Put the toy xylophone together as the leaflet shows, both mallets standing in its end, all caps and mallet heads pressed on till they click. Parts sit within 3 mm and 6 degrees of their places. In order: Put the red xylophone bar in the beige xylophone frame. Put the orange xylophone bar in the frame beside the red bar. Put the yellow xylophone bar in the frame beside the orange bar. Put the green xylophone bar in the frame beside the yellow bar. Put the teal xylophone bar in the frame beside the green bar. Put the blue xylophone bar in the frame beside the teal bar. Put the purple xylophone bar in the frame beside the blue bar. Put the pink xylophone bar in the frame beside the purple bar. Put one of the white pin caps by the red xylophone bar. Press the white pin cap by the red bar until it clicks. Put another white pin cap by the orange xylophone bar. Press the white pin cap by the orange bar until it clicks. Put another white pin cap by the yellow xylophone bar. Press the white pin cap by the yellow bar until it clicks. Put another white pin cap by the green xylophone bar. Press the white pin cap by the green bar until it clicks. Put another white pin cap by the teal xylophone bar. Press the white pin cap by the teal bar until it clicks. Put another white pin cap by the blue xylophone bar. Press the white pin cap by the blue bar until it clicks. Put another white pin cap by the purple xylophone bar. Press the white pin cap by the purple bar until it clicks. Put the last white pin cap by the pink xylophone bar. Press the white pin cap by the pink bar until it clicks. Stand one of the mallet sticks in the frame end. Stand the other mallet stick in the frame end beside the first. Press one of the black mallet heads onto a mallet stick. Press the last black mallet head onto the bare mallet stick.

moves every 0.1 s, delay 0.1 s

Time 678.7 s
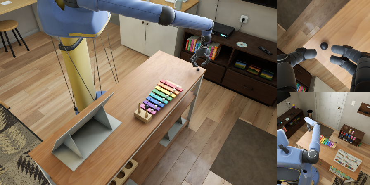C544 R631769613500600500401500486034t500471658i515527660m485527660e542640566

R498521501
R499518500
R499513500
R498506501
hold
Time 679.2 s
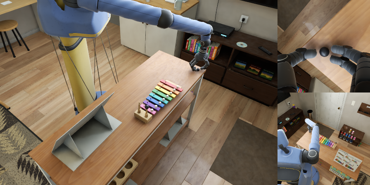C544 R631780612500600500401500486034t500471658i515527660m485527660e541647571

hold
hold
hold
R499499500t500504500i500495500m500496500
hold
Rt500504500i500495500m500495500
